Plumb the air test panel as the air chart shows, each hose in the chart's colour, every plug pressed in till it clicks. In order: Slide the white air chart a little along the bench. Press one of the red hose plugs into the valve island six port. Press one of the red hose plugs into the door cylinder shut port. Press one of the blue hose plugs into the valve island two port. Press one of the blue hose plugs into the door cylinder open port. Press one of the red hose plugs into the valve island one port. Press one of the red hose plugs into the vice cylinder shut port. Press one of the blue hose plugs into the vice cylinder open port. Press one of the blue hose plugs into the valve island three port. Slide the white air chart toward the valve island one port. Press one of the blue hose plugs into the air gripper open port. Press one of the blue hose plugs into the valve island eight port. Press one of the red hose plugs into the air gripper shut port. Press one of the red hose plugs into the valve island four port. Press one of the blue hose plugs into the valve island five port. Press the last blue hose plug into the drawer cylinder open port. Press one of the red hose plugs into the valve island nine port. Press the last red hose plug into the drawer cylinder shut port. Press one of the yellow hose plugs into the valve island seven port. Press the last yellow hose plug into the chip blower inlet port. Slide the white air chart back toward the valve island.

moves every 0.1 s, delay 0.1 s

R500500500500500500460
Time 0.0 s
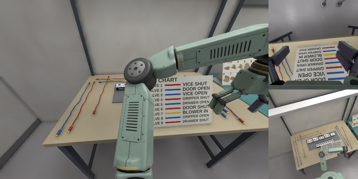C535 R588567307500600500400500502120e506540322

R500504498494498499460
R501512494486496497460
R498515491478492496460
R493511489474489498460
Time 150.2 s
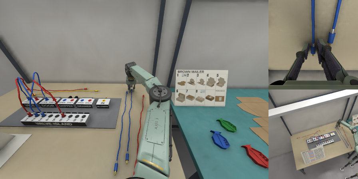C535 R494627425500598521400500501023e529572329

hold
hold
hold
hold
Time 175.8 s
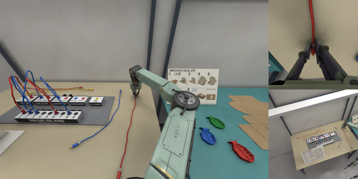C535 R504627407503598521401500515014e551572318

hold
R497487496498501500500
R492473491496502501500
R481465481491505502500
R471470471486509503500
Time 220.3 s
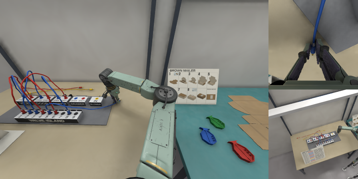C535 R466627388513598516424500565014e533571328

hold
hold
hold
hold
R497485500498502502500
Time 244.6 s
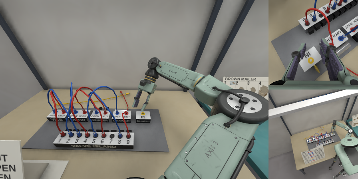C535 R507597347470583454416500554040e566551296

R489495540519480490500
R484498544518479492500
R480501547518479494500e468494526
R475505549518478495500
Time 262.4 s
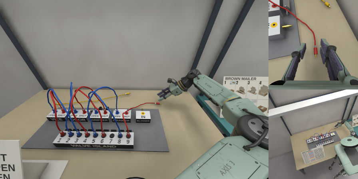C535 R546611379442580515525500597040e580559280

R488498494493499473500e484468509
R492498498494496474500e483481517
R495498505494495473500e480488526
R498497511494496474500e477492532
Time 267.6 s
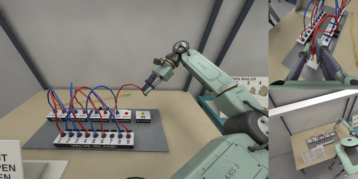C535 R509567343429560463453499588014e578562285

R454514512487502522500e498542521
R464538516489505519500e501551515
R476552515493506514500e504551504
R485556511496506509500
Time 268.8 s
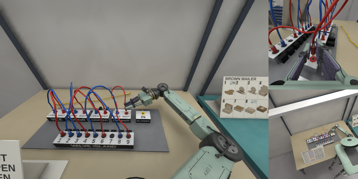C535 R490605351410525465464500593014e579599289

hold
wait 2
R500499500
hold
hold
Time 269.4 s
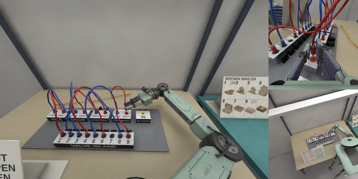C535 R490605351410525465464500593014e579599289

hold
R500502500500500502500
R499504500499500504500
R499506500
R500507500
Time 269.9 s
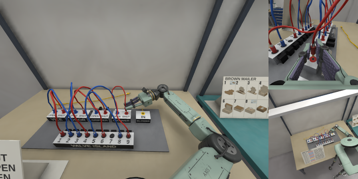C535 R490607351409521465464500593014e578601288

R500506500
R500506500
R500506500
R500506500
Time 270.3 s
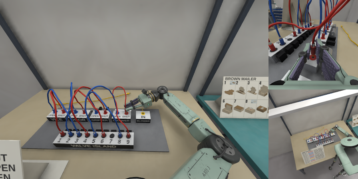C535 R490609351409521465464500593014e578603288

R500505500
R500505500
hold
hold
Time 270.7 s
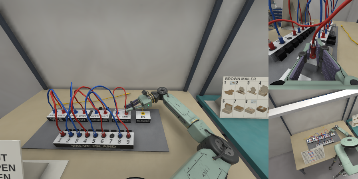C535 R490611351409521465464500593014e578604288

hold
R499505500
R499508500501500498500
R499512500501500497500
R499514499501500496500
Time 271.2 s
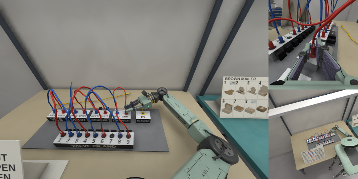C535 R490611351409521465464499593014e578604288

R498518500
R498519500
R498516500
hold
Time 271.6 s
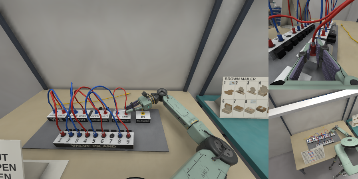C535 R490614352409521466465499594014e577606288

R497512499500499496500
hold
hold
hold
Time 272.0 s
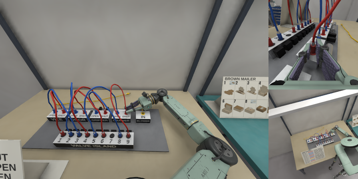C535 R490614352409522466465498593014e578606288

hold
hold
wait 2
R497506499499499498500e500496501
R498501499498499499510
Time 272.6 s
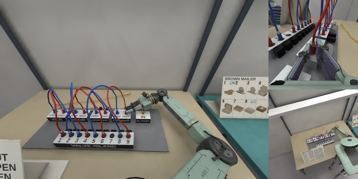C535 R491614352409522466465498593014e578605288

R498500499498499500509
hold
hold
R502499501500500499500
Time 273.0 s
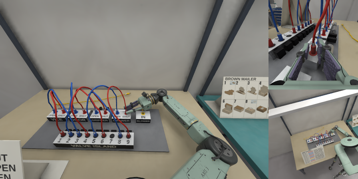C535 R490614351409521465464500593023e578605288

R513495507501500498500
R525489513502500495500
R525484519505500488500
R517482522507499480500
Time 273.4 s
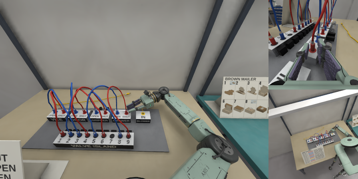C535 R497611355410527465464500593023e578598290

R504484522509499475500e491443520
R494487521511499474517
R488491521511499473500
R487493522511500473500
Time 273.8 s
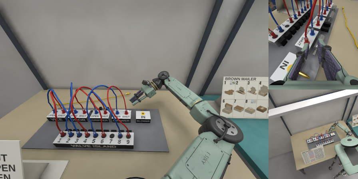C535 R498604364427561470462500593024e572575299

R487496526511501473500
R487498532511502473500
R486502538511501473500
R485505543511500472500
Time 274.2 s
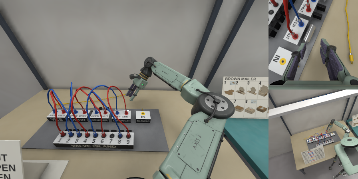C535 R492603376457588483464501593040e557558309

R484506544511500473500e448484531
R483506546512500473500
R484508544511499475500
R485509541510499477500
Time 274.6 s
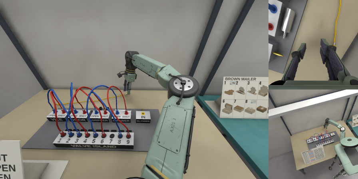C535 R486605395494600497463501593040e533552322

R489515535508499482500
R493521529506499487500
R497523521504500493500
R499520514502500496500
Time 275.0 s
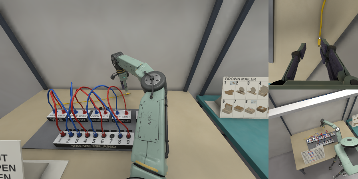C535 R481611409517598506462501593040e516556328

R500513507
hold
hold
hold
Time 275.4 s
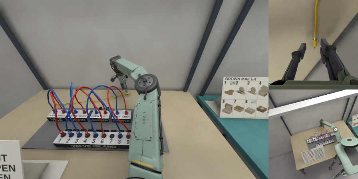C535 R481615412520598507462501593040e515558329

hold
hold
R501506501500500500483
R501511503
R502517504500501500500
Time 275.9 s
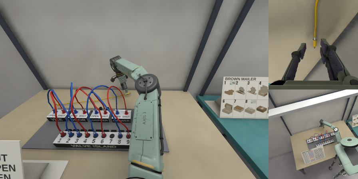C535 R481617412520598508462500593039e515559330

R501520504
R500519503
R499515501
R500510500
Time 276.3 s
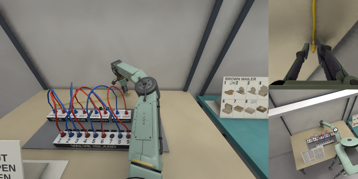C535 R482625414520598507463500593023e515563331

R500507500
R500503500
R500502500500500500477
hold
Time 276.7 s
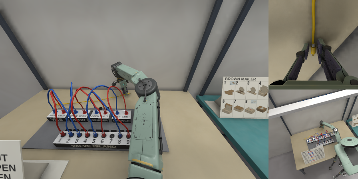C535 R481627414520598508463500593023e515564331

hold
hold
hold
hold
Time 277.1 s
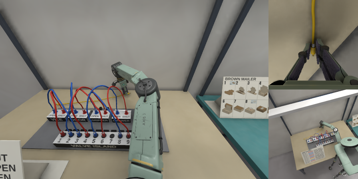C535 R481627414519598508463500593014e515564331

hold
hold
R500501500500500500500
hold
hold
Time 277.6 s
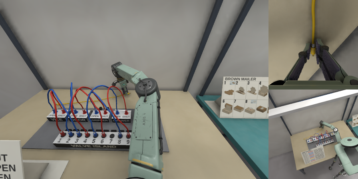C535 R481627414519598508463500593014e515564331

R503488495499502501500
R506473492499505503500
R514460493498510507500
R520458497497515511500
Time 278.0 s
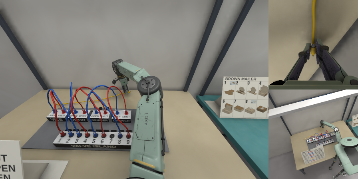C535 R484617411515599505470499595014e519559329

R526459501496519514500
R528463504497520515500
R530466504499521516500
R530469503500521516500
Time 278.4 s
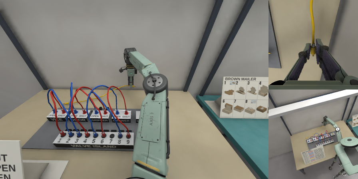C535 R496600412493600500500500600014e524556326

R530472502501521516500
R529472500503522516500
R525475495504520515500
R521476491504518513500
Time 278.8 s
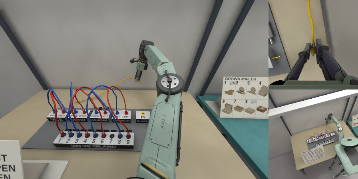C535 R508589412472596509530500595014e538553320

R515480488504515512500
R510484487504513510500
R506491491503508506500
hold
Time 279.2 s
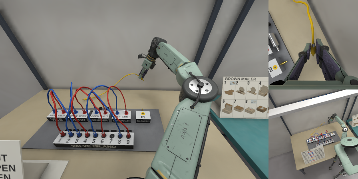C535 R513582407462590521548499588014e553551309

hold
R499501500
hold
hold
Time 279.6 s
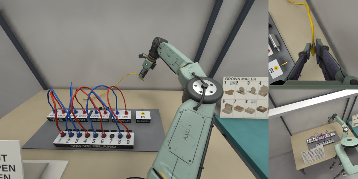C535 R513582407462590521548500588014e553551309

B499499500
B497496500
B493490500
R501499500 B488485500
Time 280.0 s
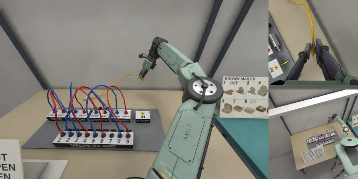C535 R513582407462590521548500588014e554551309

B484480500
B481476500
B478471500
B475468500
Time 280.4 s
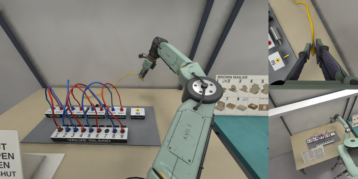C535 R513582407462590521548500588014e553551309

B473464500
B471462500
B469459500
B468458500
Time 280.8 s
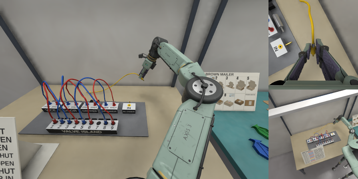C535 R513582407462590521548500588014e553551309

B466456500
B466456500
B466457499
B468458499
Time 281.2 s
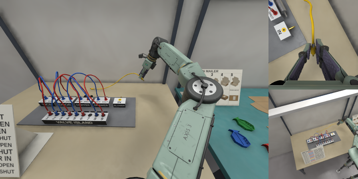C535 R513582407462590521548500588014e553551309

B468458500
B470461500
B472463500
B474466500
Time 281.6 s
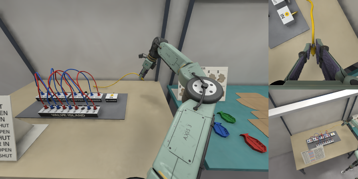C535 R513582407462590521548500588014e553551309

B477470500
B480474500
B483478500
B487483500
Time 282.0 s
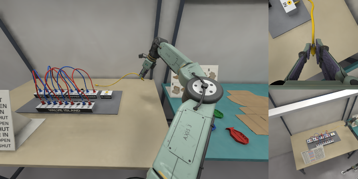C535 R513582407462590521548500588014e553551309

B490487500
B494493500
hold
hold
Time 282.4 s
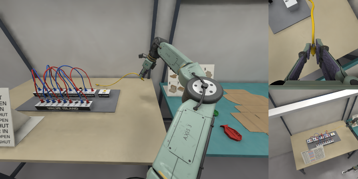C535 R513582407462590521548500588014e553551309

hold
hold
hold
hold
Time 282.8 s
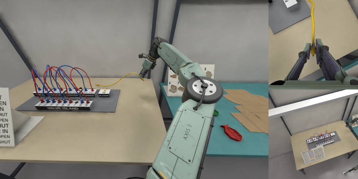C535 R513582407462590521548500588014e553551309

hold
R499494488502506504500e520504484
R497487476505512508500e538504466
R490485464507515510500e546507454
R479488458507514511500e540508455
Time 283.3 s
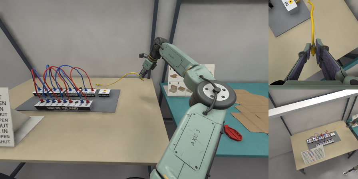C535 R512579401459586530558499582014e566552297

R467493456507513510500e531503457
R459496456506512508500e522502465
R454499458505511507500e514501476
R454503463505509506500e508503487
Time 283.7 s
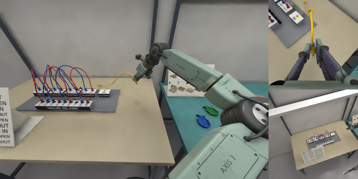C535 R497576382457577547573499569014e576553283

R452505465505508506500e504502494
R452505467505508505500e500504504
R452505470505507504500e494497510
R452507472505507504500e490498518
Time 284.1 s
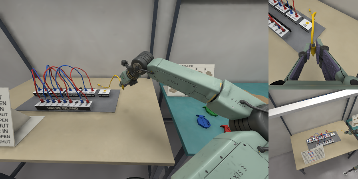C535 R477578368458570558581500559014e576553283

R451509473505507504500e484505531
R449509474506508505500e476504540
R446510478507508505500e463501548
R445510482507509504500e451501555
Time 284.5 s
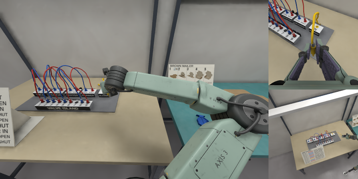C535 R455582356461562568587500549014e565554299

R444512489508510504500e437506560
R443512496509511504500e425508558
R441513505510512504500e416502548
R443514513511512504500
